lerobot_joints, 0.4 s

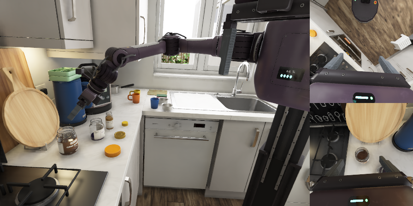R joints 91 74 -103 71 -45 -17 -57, 602 -631 198, 51 -37 -78, -62 -78 -3, 110. L joints 154 -10 -144 79 -27 72 -169, 512 -24 444, 0 0 -100, 0 100 0, 110. Torso joints 891. Camera 801 42 477, -65 -68 -34, -73 68 4
{"right_j1.pos": 91.0, "right_j2.pos": 74.0, "right_j3.pos": -102.8, "right_j4.pos": 71.1, "right_j5.pos": -45.3, "right_j6.pos": -17.1, "right_j7.pos": -57.3, "right_grip.pos": 100, "left_j1.pos": 153.6, "left_j2.pos": -9.6, "left_j3.pos": -144.3, "left_j4.pos": 79.5, "left_j5.pos": -26.5, "left_j6.pos": 71.7, "left_j7.pos": -169.3, "left_grip.pos": 100, "t1.pos": 891.5}

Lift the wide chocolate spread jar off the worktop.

{"right_j1.pos": 91.3, "right_j2.pos": 73.2, "right_j3.pos": -103.0, "right_j4.pos": 70.5, "right_j5.pos": -45.0, "right_j6.pos": -18.1, "right_j7.pos": -59.5, "right_grip.pos": 100, "left_j1.pos": 153.6, "left_j2.pos": -9.6, "left_j3.pos": -144.3, "left_j4.pos": 79.4, "left_j5.pos": -26.5, "left_j6.pos": 71.8, "left_j7.pos": -169.3, "left_grip.pos": 100, "t1.pos": 891.5}
